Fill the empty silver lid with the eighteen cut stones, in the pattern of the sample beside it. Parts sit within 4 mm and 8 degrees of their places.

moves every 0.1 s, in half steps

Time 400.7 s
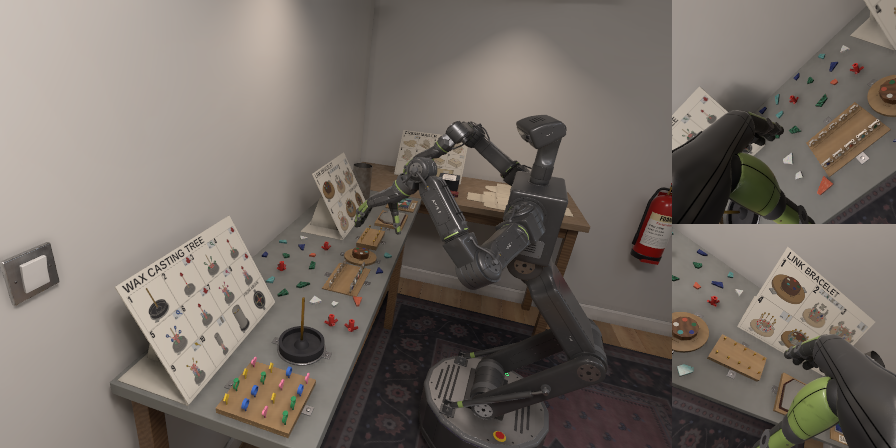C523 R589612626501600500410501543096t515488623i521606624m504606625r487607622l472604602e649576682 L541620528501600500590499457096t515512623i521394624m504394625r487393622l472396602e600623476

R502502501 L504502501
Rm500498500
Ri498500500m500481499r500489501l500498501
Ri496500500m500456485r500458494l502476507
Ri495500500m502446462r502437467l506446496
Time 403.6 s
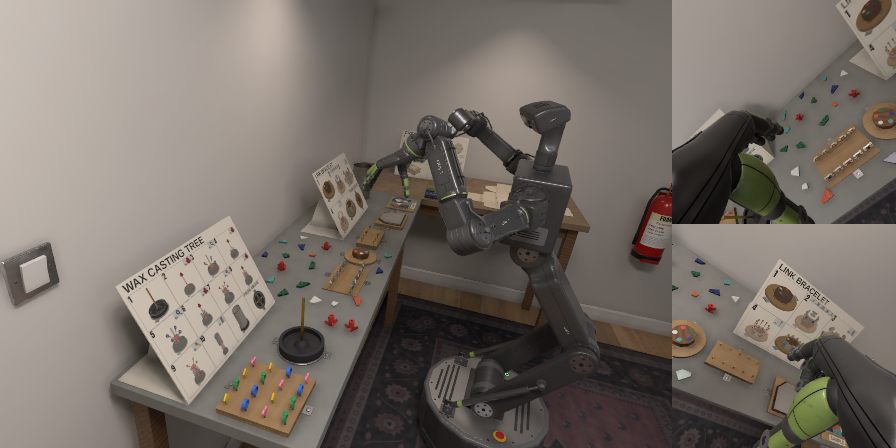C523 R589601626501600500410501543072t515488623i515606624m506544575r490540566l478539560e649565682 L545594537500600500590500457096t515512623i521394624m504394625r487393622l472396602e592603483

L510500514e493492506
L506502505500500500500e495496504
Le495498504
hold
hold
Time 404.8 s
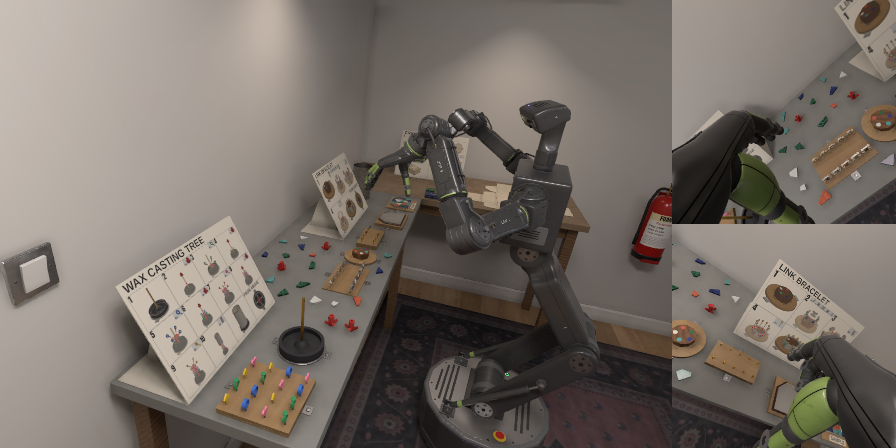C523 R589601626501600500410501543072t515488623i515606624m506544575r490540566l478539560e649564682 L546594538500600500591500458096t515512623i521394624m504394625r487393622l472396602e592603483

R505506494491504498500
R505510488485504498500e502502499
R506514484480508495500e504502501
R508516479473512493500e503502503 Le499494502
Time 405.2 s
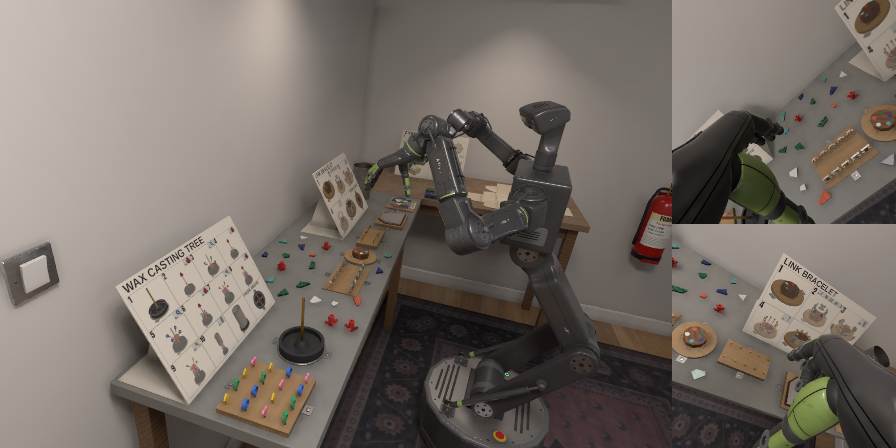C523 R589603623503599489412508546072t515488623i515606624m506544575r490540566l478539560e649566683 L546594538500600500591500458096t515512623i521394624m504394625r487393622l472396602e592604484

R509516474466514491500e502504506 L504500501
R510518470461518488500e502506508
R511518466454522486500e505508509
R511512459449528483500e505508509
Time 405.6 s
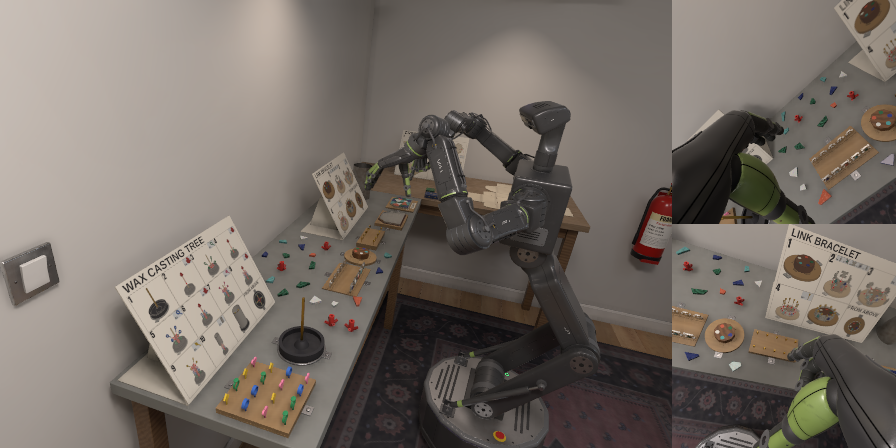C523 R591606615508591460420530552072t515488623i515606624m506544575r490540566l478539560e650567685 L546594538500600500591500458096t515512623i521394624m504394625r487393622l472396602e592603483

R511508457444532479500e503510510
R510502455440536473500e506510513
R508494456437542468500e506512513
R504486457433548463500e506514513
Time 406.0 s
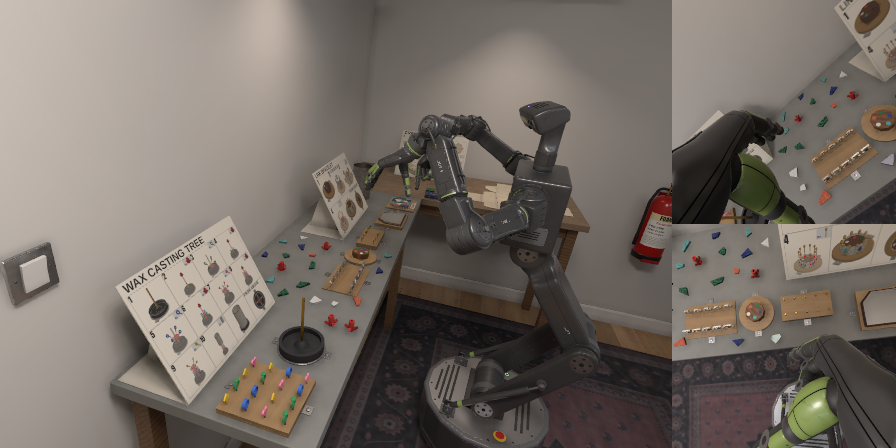C523 R593606603507563422446567550072t515488623i515606624m506544575r490540566l478539560e651570688 L546594538500600500591500458096t515512623i521394624m504394625r487393622l472396602e592603483

R498478463431554457500e506516515
R491470469427558450500e507518517
R483464478425560442500e509516516
R473460491423564435500e509516516
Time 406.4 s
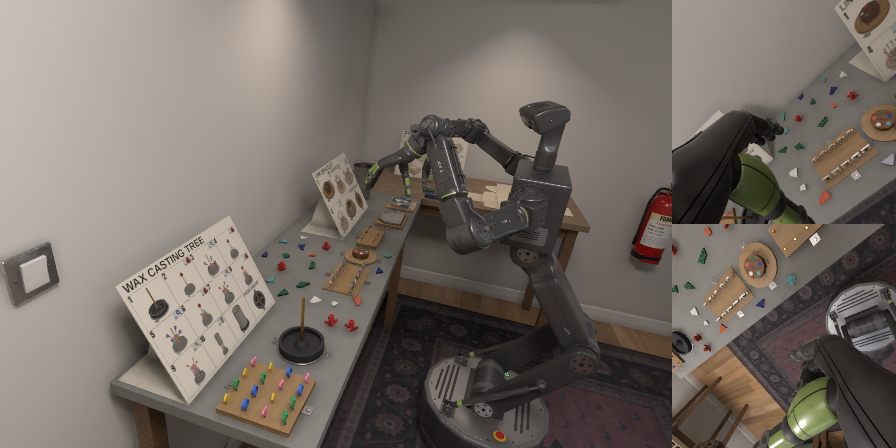C523 R589597595481516403495598517072t515488623i515606624m506544575r490540566l478539560e653574691 L546594538500600500591500458096t515512623i521394624m504394625r487393622l472396602e592603483

R463460502421566427500e509520516
R455460517419566421500e511522518
R447466534417566416500e511522518
R438474551414566410500e511520518
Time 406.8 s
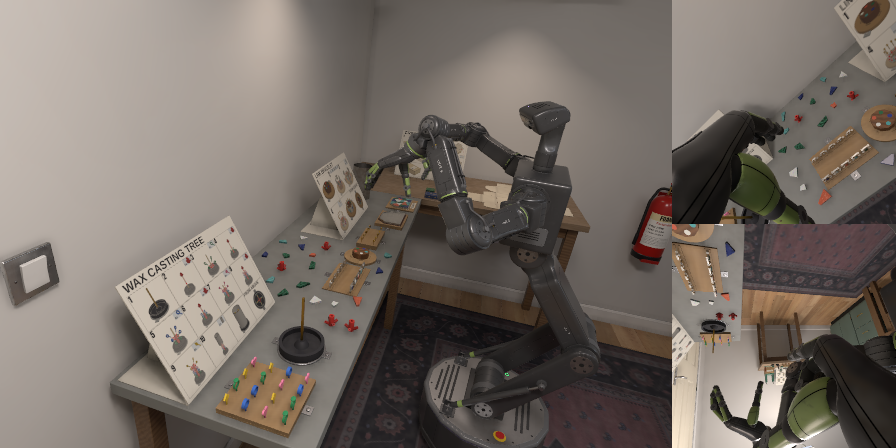C523 R576587599433488427543574449072t515488623i515606624m506544575r490540566l478539560e655579695 L546594538500600500591500458096t515512623i521394624m504394625r487393622l472396602e592603483

R435486564411564409500e513520517
R435500579406562406500e516524518
R436514589404560405500
R439528599402560405500
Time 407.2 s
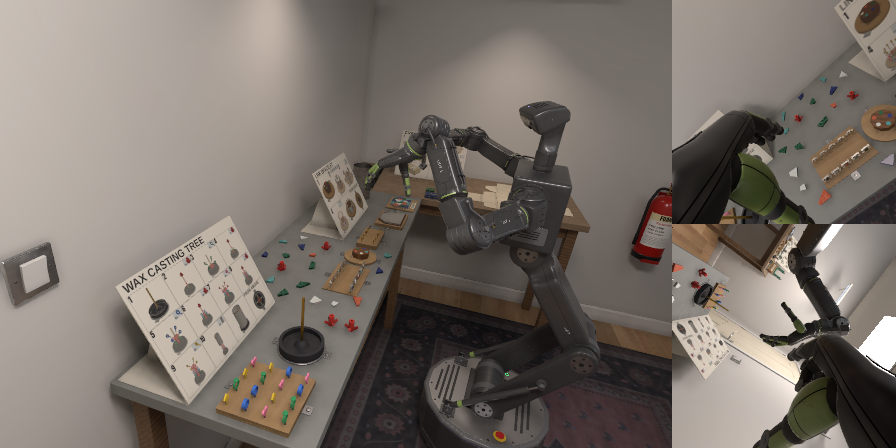C523 R560588617406514470529488405072t515488623i515606624m506544575r490540566l478539560e659584699 L546594538500600500591500458096t515512623i521394624m504394625r487393622l472396602e592603483

R447544605398562407500
R458560608397562411500
R469574609396562415500
R479586608396564420500e516518512
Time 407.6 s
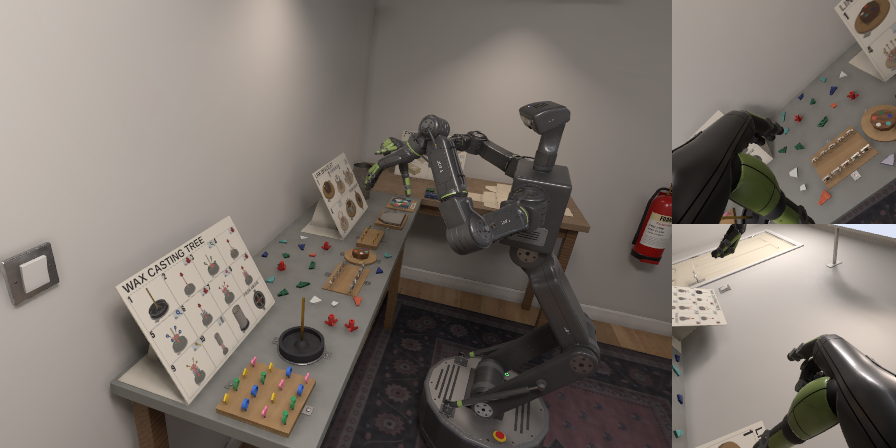C523 R550602641423561482456428446072t515488623i515606624m506544575r490540566l478539560e662589703 L546594538500600500591500458096t515512623i521394624m504394625r487393622l472396602e592603483

R490594617397570424500e520512513
R500592644413580436500e525516516
R511574676447582455500
R526556699476580467500
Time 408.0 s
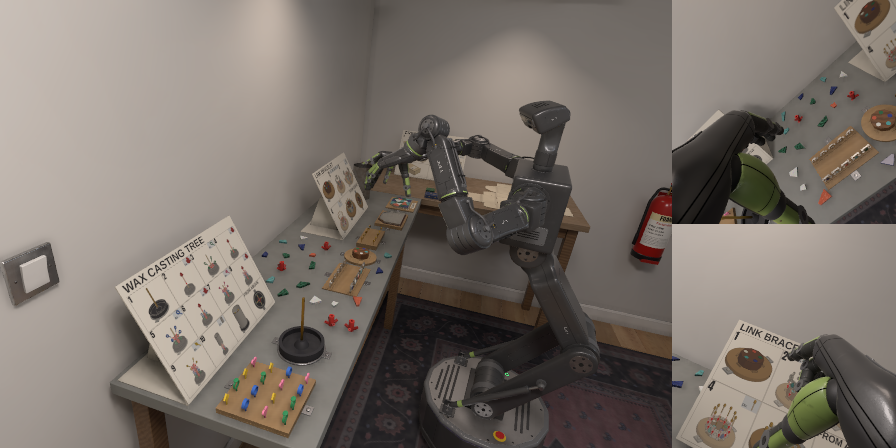C523 R550622673444579475418451529072t515488623i515606624m506544575r490540566l478539560e668594707 L546594538500600500591500458096t515512623i521394624m504394625r487393622l472396602e593603483

R548546703492574471500
R568542693496570472500e535516515
R584540676496566472500e535518513
R595540656496560470500e536510510
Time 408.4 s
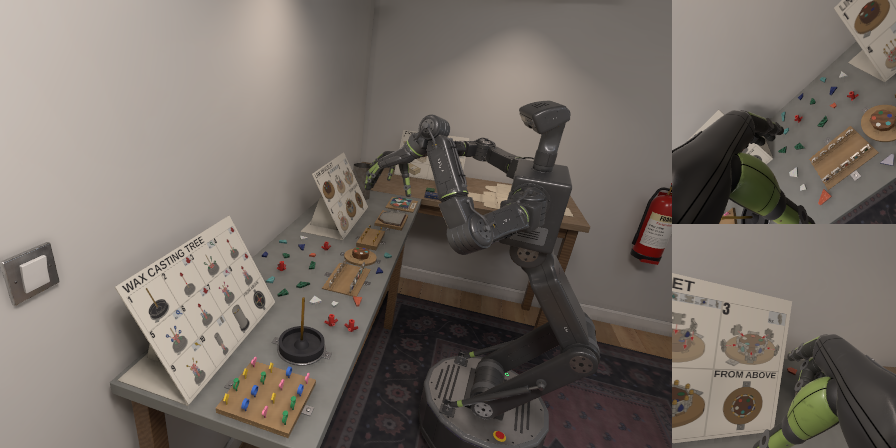C523 R564632716456590497437471572072t515488623i515606624m506544575r490540566l478539560e678598710 L546594538500600500591500458096t515512623i521394624m504394625r487393622l472396602e593603483

R604536637494558473500e534508509
R606534615494554473500e527508507
R607532598492548473500e524506505
R604526580493542477500e524506505
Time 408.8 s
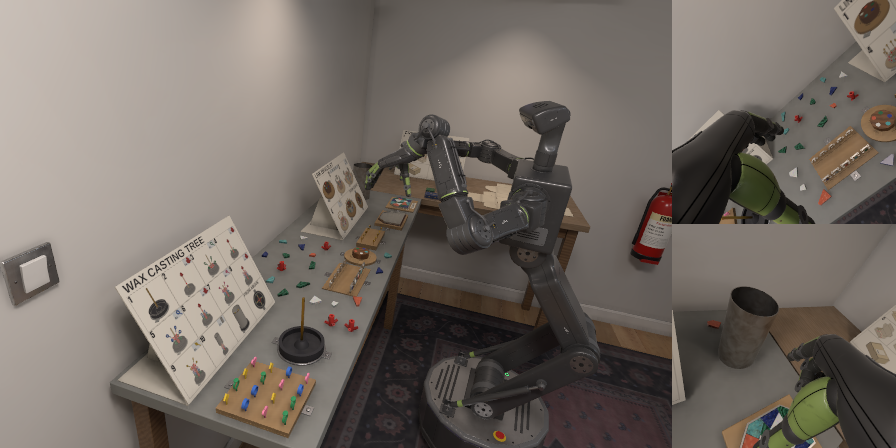C523 R588640742476597505467487594072t515488623i515606624m506544575r490540566l478539560e685600712 L546594539500600500591500458096t515512623i521394624m504394625r487393622l472396602e592603483

R600522565492538479500e526506505
R590520551493534481500e520504503
R580516539493530483500e513502502
R568514528493524483500
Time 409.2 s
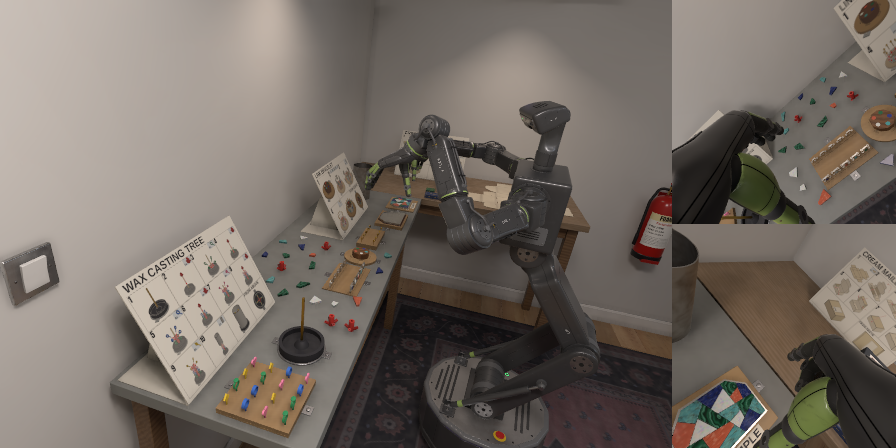C523 R608645754492600504492496600072t515488623i515606624m506544575r490540566l478539560e691602713 L547594539500600500591500458096t515512623i521394624m504394625r487393622l472396602e592603483

R556508521494520487500
R546508516495516491500
R532506510496512495500
R518504503499506496500
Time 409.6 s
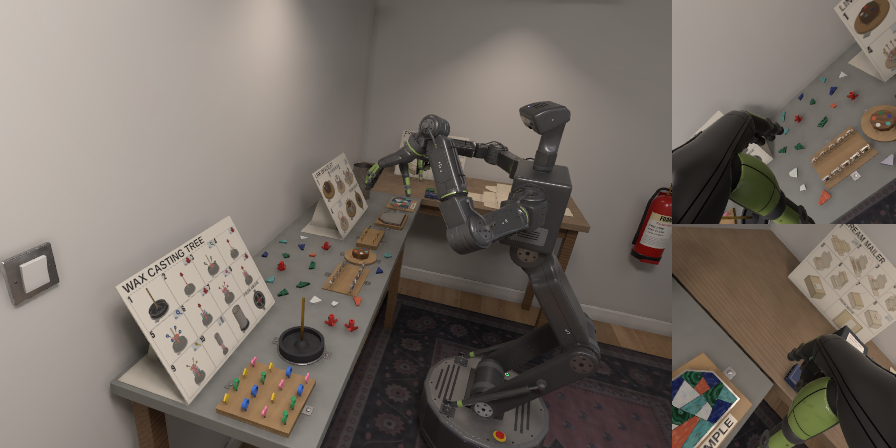C523 R619646758499600500505500600072t515488623i515606624m506544575r490540566l478539560e693602713 L547594539500600500591500458096t515512623i521394624m504394625r487393622l472396602e592603483

R508502500
hold
hold
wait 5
R503518497t500510502i500490502
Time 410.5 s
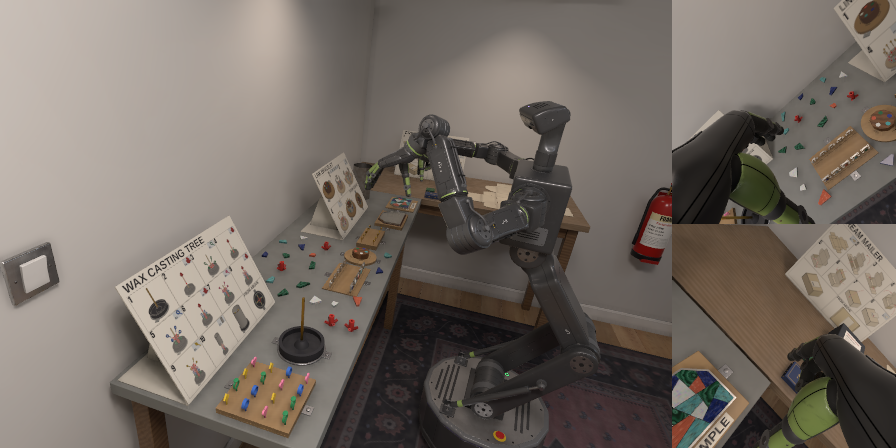C523 R619646758500600500506500600072t515488623i515606624m506544575r490540566l478539560e693602713 L546594539500600500591500458096t515512623i521394624m504394625r487393622l472396602e592603483

R503536497t500512502i500489502
R502552499t500513501i500487500
R500558500t500509497i500489493
R502552499t500509492i500489488
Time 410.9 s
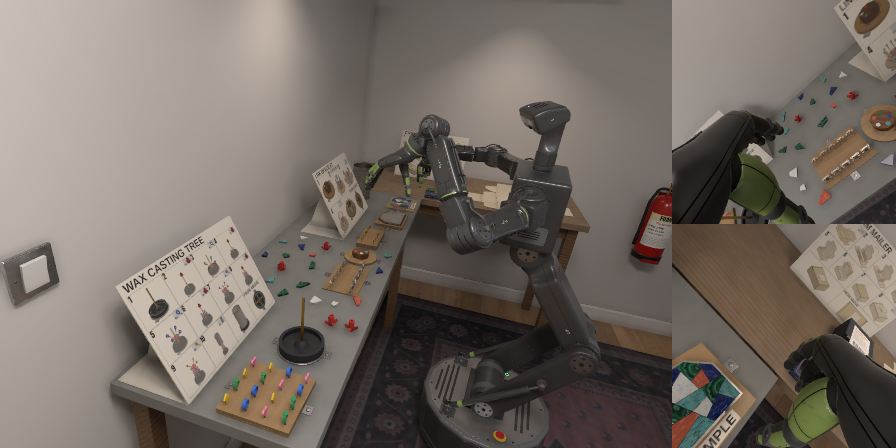C523 R620657758500600500505500600048t515503624i515588624m506544575r490540566l478539560e693605713 L546594539500600500591500458096t515512623i521394624m504394625r487393622l472396602e592603483

R502538499t500511485i501489484
R502520499t501510485i501490489
Rt501510489i500497494
Rt500504495i500498498
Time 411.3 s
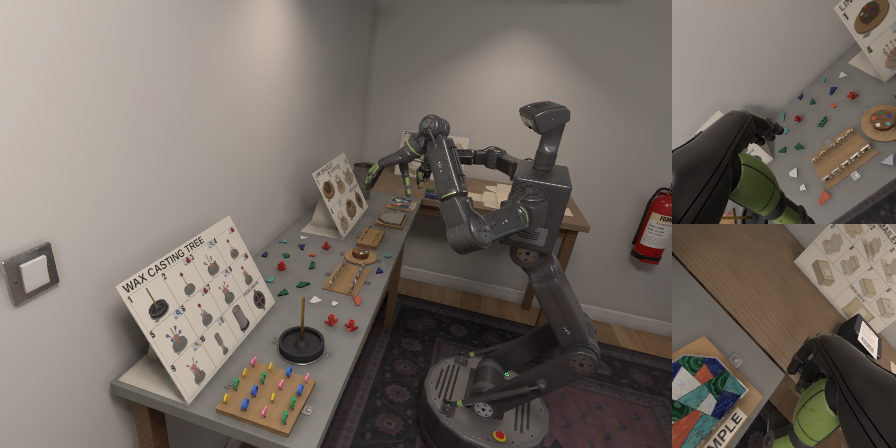C523 R620662758500600500506500600028t516517608i516575608m506544575r490540566l478539560e693607713 L546594539500600500591500458096t515512623i521394624m504394625r487393622l472396602e592603483

Rt500503499i500498500
R501500496t500503499i501497499m500500499l501500499
R494502481500494500500t500503500i500496500m500499500l501500500
R487502462500486500500t500503500i500496500m500499500
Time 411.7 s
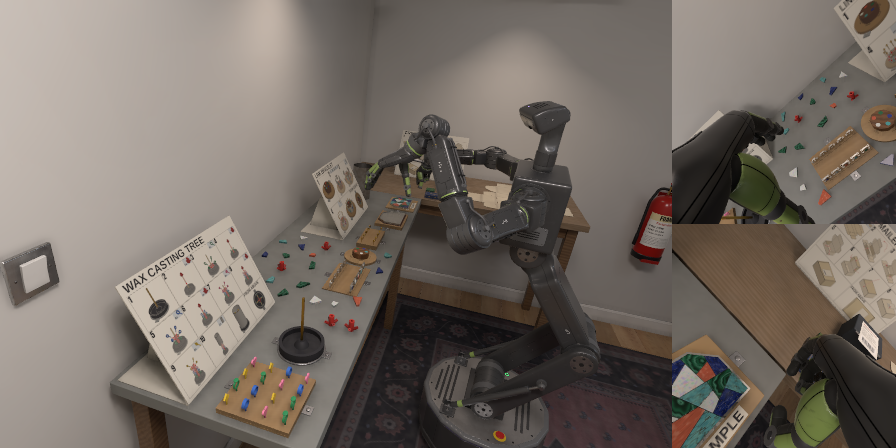C523 R619662756500600500504500600022t516521606i517573607m506544574r490540566l479539560e693607713 L546594539500600500591500458096t515512623i521394624m504394625r487393622l472396602e592603483

R480500439500476500500m500500501
R474500418500468500500t501502500m500501500
R467500399500460500500t501505499i501493498m500500498r500500499l500500499
R462502390500456500500t500501500i500500501m500500499r499500500e494496500
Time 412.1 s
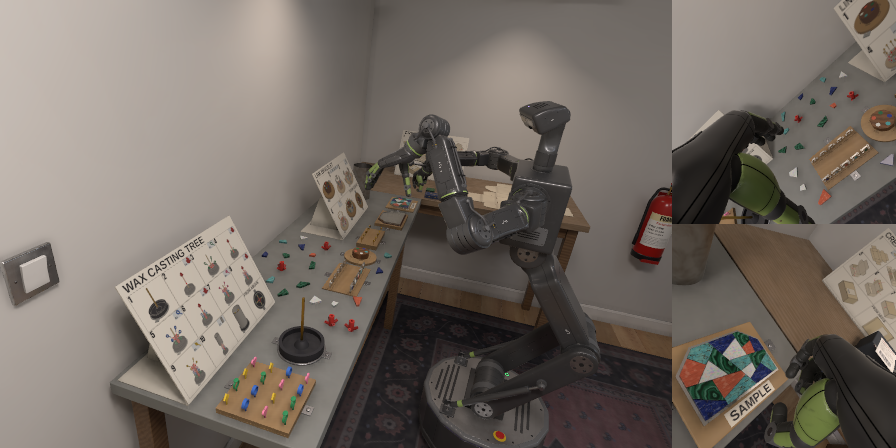C523 R613661739500600500480500598017t517524606i517568607m506544574r490540566l479539560e695608713 L547594539500600500591500458096t515512623i521394624m504394625r487393622l472396602e592603483

R459502387500454500500r499500500e487494499
R459502387500454500500i499503501m500500501r500500501e481494499
R461502386498454499500i500501500l500500501
R461500386498454499500
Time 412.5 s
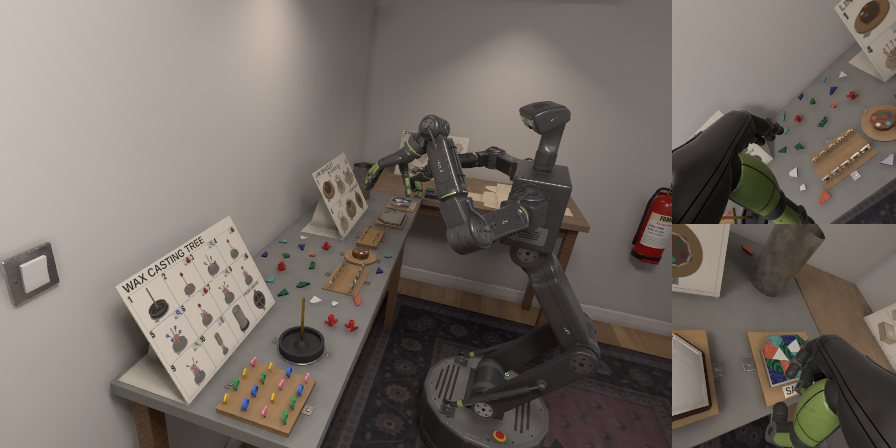C523 R604662714500600500448500585017t516524606i517570608m506543574r490540566l479539559e691607713 L546594539500600500591500458096t515512623i521394624m504394625r487393622l472396602e592603483

R461502386500454500500
R462502388500456500500r500500499
R461502386498456501500e449498490
R461502386498454501500e447492488
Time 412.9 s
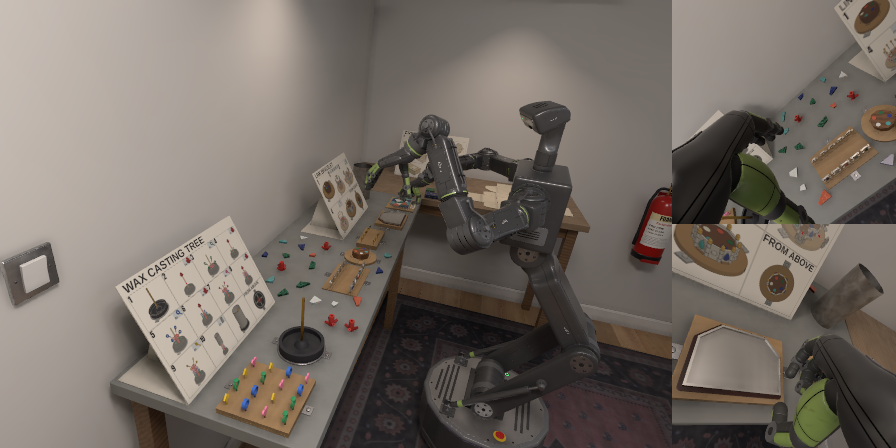C523 R595662689501600500422500562017t516524606i517570608m506543574r490540566l479539560e682608711 L546594539500600500591500458096t515512623i521394624m504394625r487393622l472396602e593603483

R462500388500454500500
R462502388500454500500
R461500386499454502500
R462502388498456501500e430498468
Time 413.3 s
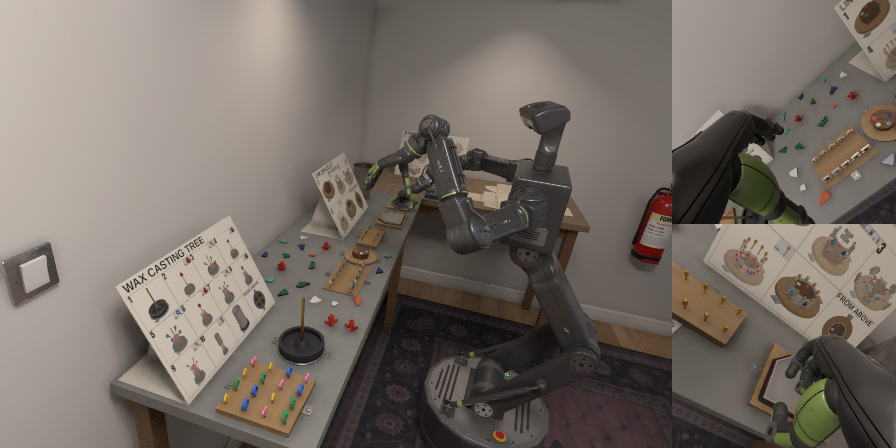C523 R586662664500600500405500531017t516524606i517570608m506543574r490540566l479539560e668609707 L546594538500600500591500458096t515512623i521394624m504394625r487393622l472396602e592603483

R462502388500456500500e429496464
R462500388501454502500e430494460
R463502388499454502500e433498455
R463500388498456501500e431496447
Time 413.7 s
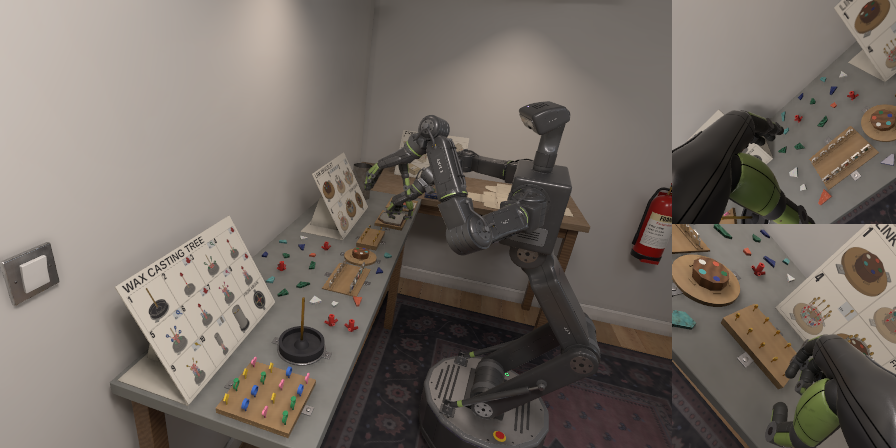C523 R577662639500600500400500496017t516524606i517570608m506543574r490540566l479539560e652609698 L546594538500600500591500458096t515512623i521394624m504394625r487393622l472396602e592603483

R462500388500456500500
R462506390500454500500
R463518392499454502500
R467534399499456502500
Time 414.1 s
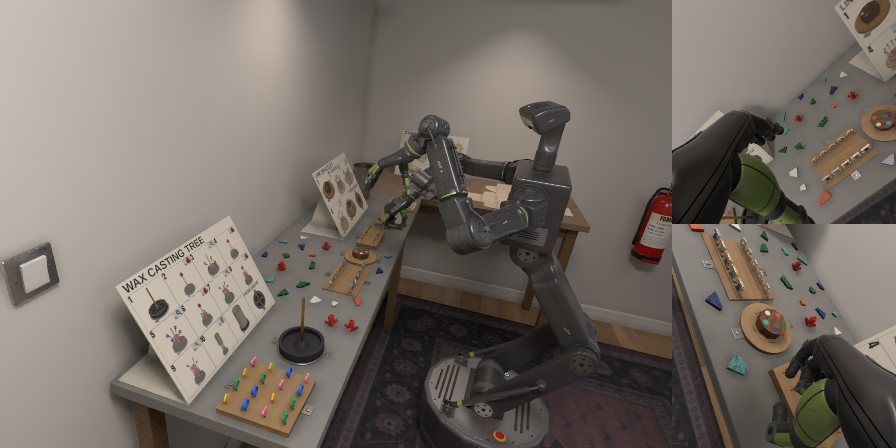C523 R568663614501600501407501462017t516524606i517570608m506543574r490540566l479539560e638611683 L546594538500600500591500458096t515512623i521394624m504394625r487393622l472396602e592603483

R476556424498460501500e462524442
R484568453498466501500
R494562479499476502500
R501548496501486502500
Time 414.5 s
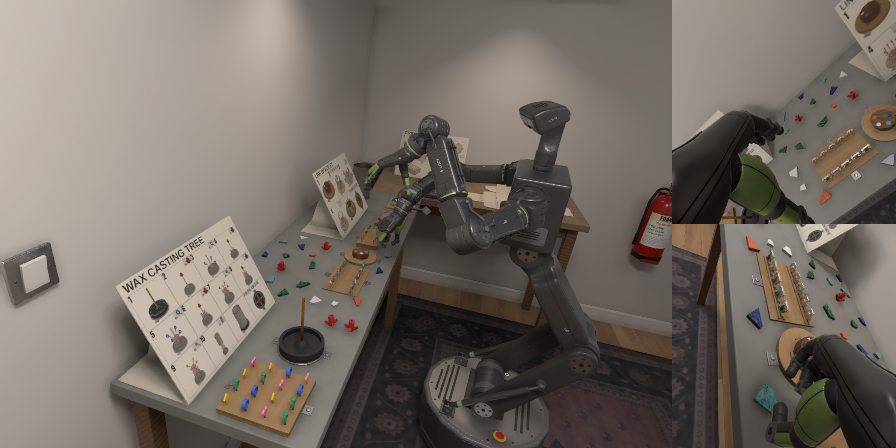C523 R563676601501600500420501439017t516524606i517570608m506543574r490540566l479539560e632617673 L546594538500600500591500458096t515512623i521394624m504394625r487393622l472396602e592603483

R503526503
L504500501
hold
hold
hold
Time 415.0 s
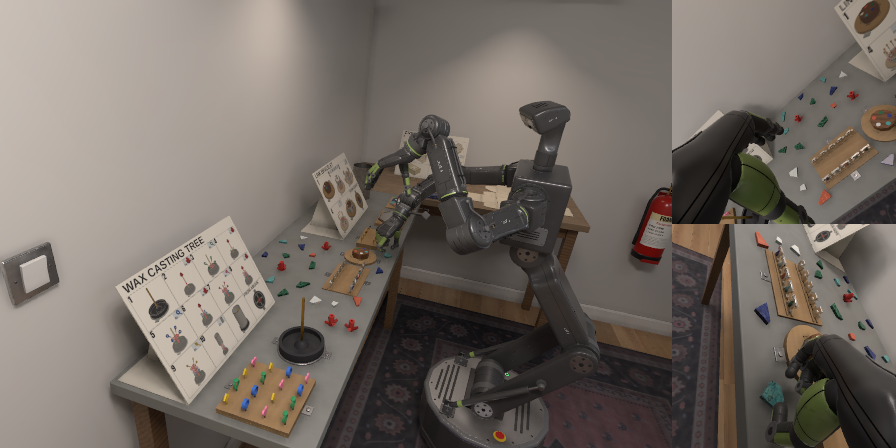C523 R564679601500600500422500438017t516524606i517570608m506543574r490540566l479539560e632619673 L546594538500600500591500458096t515512623i521394624m504394625r487393622l472396602e592603483

hold
R501502504
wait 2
R504500501
hold
